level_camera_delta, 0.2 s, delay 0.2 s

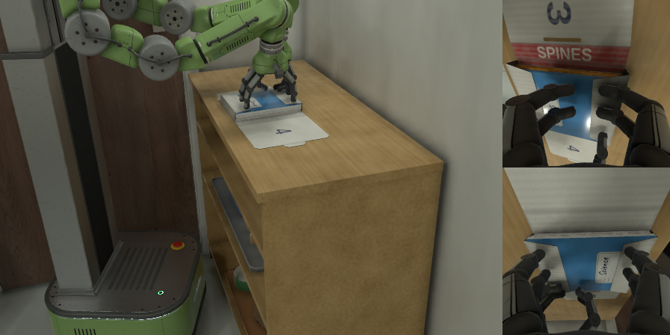R 21 501 1465, -8 96 25, -96 -1 -29, 119, tips 18 -69 146, 18 66 147, -18 68 147, -18 -68 147. L 30 513 1560, -17 97 -16, 94 21 27, 30, tips 18 23 131, 18 -23 131, -18 -23 131, -18 23 131. Base. Camera 545, -2 44 90, 100 5 0

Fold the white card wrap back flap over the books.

R500507501499500497485t500501500i500484504m500500500r500500500 L487481544500495500510t500505499i500494500m500495500r500505500 B500500500
